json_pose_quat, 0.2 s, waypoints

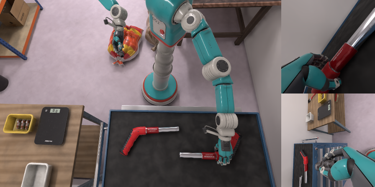R 330 -5 1100, 42 91 0, 48 -22 -85, 12, tips 9 20 82, 16 38 82, 4 44 82, -7 28 37, -14 28 34. L 336 595 979, 26 27 -93, -65 -66 -38, 41, tips 10 -7 82, 14 -58 83, 2 -58 83, -9 -58 80, -18 -58 72. Camera 516 388 1685, -18 -28 -94, -73 68 -6
{"right": {"position": [0.330, -0.005, 1.100], "rotation": [0.622, -0.706, -0.041, -0.337], "gripper": 0.012, "thumb": [0.009, 0.020, 0.082], "index": [0.016, 0.038, 0.082], "middle": [0.004, 0.044, 0.082], "ring": [-0.007, 0.028, 0.037], "little": [-0.014, 0.028, 0.034]}, "left": {"position": [0.336, 0.595, 0.979], "rotation": [0.179, -0.909, 0.370, -0.073], "gripper": 0.041, "thumb": [0.010, -0.007, 0.082], "index": [0.014, -0.058, 0.083], "middle": [0.002, -0.058, 0.083], "ring": [-0.009, -0.058, 0.080], "little": [-0.018, -0.058, 0.072]}}

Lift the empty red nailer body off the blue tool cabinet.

{"right": {"rotation": [0.622, -0.705, -0.041, -0.337], "gripper": 0.000, "thumb": [0.010, 0.032, 0.078], "index": [0.015, 0.035, 0.081], "middle": [0.004, 0.035, 0.078]}, "left": {"position": [0.321, 0.580, 0.977], "rotation": [0.179, -0.909, 0.370, -0.072], "gripper": 0.046, "thumb": [0.010, -0.002, 0.081], "index": [0.014, -0.058, 0.082], "middle": [0.002, -0.059, 0.083], "little": [-0.018, -0.059, 0.072]}}
